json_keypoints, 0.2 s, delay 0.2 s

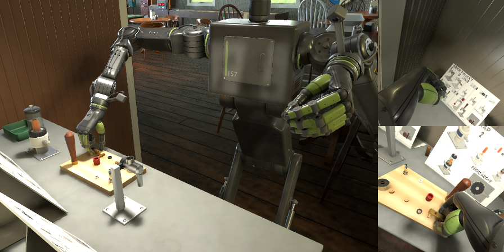R 394 -417 887, 0 12 -99, 100 -5 -1, 11, tips 15 28 124, 15 65 125, 6 44 74, -10 40 66, -22 39 59. L 489 245 1192, 63 -64 -43, -70 -71 4, 0, tips 15 -41 124, 21 -51 125, 4 -50 125, -12 -51 122, -28 -53 109. Base. Camera 979 357 1393, -76 -50 -42, -54 84 -2
{"right": {"points": [394.1, -431.4, 1006.6, 378.2, -416.3, 887.6, 409.5, -418.0, 887.3], "thumb": [15.1, 28.1, 124.4], "index": [15.4, 65.3, 125.2], "middle": [6.4, 43.6, 74.0], "ring": [-9.9, 40.0, 65.8], "little": [-21.6, 39.2, 59.4]}, "left": {"points": [413.6, 322.2, 1243.9, 482.0, 237.7, 1192.2, 496.1, 251.9, 1191.4], "thumb": [15.0, -40.9, 123.7], "index": [21.2, -51.1, 125.3], "middle": [4.3, -49.9, 124.7], "ring": [-12.3, -50.9, 121.7], "little": [-28.0, -53.1, 109.0]}, "base": [0.0, 0.0, 0.000]}

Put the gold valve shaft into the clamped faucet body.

{"right": {"points": [394.0, -431.7, 1006.8, 383.4, -416.9, 887.7, 404.1, -418.0, 887.5], "thumb": [15.2, 36.3, 124.5], "index": [15.5, 58.6, 125.4], "middle": [6.3, 43.7, 73.5], "ring": [-9.9, 40.1, 65.4], "little": [-21.3, 39.3, 59.1]}, "left": {"points": [413.3, 322.2, 1243.8, 481.9, 237.7, 1192.2, 495.9, 251.9, 1191.5], "thumb": [15.7, -44.0, 122.7], "index": [20.8, -48.1, 124.7], "middle": [4.4, -49.8, 125.1], "ring": [-12.3, -51.1, 121.7], "little": [-27.9, -53.3, 109.0]}, "base": [-0.3, -0.2, 0.000]}
